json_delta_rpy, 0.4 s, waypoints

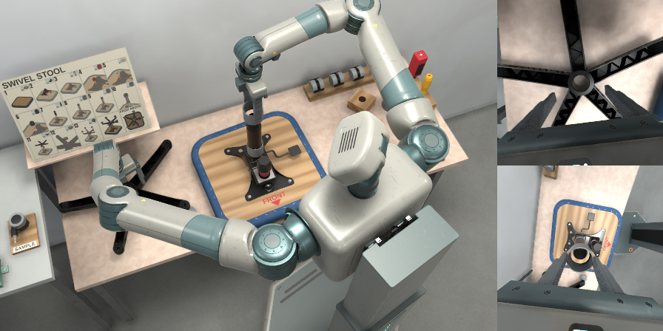R 551 -30 394, 0 0 -100, -98 19 0, 64. L 713 419 90, 0 0 -100, 1 -100 0, 122. Base. Camera -286 512 1784, 42 -26 -87, -58 -82 -4

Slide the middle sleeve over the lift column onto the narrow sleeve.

{"right": {"position": {"x": -0.5, "y": -0.2, "z": -106.2}, "grip": 0.47}, "left": {"position": {"x": 0.0, "y": -0.1, "z": 0.0}}, "base": {"forward": 0.1, "left": -0.1, "turn_left": 0.0}}
